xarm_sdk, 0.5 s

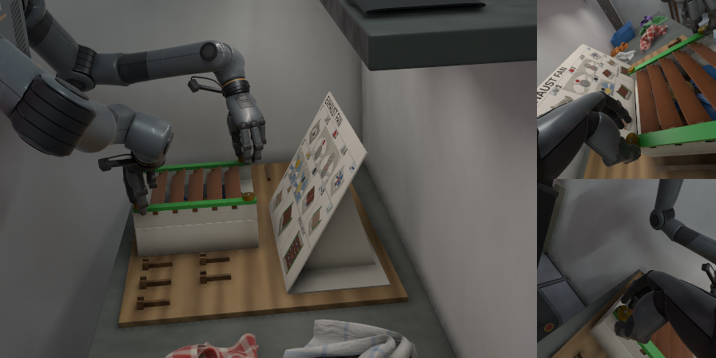R 319 16 133, -2 16 -99, -26 95 16, 32, tips 17 23 123, 26 71 124, 6 71 125, -13 40 67. L 543 237 140, 0 0 -100, -38 92 0, 40, tips 18 -17 124, 26 -74 124, 6 -74 125, -13 -40 66. Base. Camera 496 -1497 741, 5 93 -36, 100 -8 -5
right.set_servo_cartesian([319.1, 15.9, 133.3, 170.6, 1.1, -164.6])
right.set_gripper_position(283)
right.move_thumb(16.6, 22.7, 123.5)
right.move_index(25.7, 71.1, 124.4)
right.move_middle(5.6, 71.2, 124.8)
right.move_ring(-13.1, 40.0, 66.7)
left.set_servo_cartesian([543.2, 237.1, 140.1, 179.8, 0.2, -157.4])
left.set_gripper_position(354)
left.move_thumb(17.7, -17.3, 123.8)
left.move_index(26.0, -74.1, 124.5)
left.move_middle(5.6, -73.5, 124.5)
left.move_ring(-13.1, -40.1, 66.5)
base.move(0.0, 0.0, 0.0)

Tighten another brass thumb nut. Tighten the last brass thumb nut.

right.set_servo_cartesian([319.9, 15.8, 133.0, 170.6, 1.0, -164.6])
right.set_gripper_position(281)
right.move_thumb(16.4, 22.7, 123.5)
right.move_index(25.6, 71.4, 124.5)
right.move_middle(5.6, 71.8, 124.6)
right.move_ring(-13.3, 40.0, 66.8)
left.set_servo_cartesian([544.9, 236.8, 138.8, 179.9, 0.2, -157.5])
left.set_gripper_position(337)
left.move_thumb(16.4, -19.4, 123.9)
left.move_index(25.6, -74.1, 124.1)
left.move_middle(5.6, -74.0, 124.8)
left.move_ring(-13.3, -40.1, 66.6)
base.move(0.1, 0.0, 0.0)
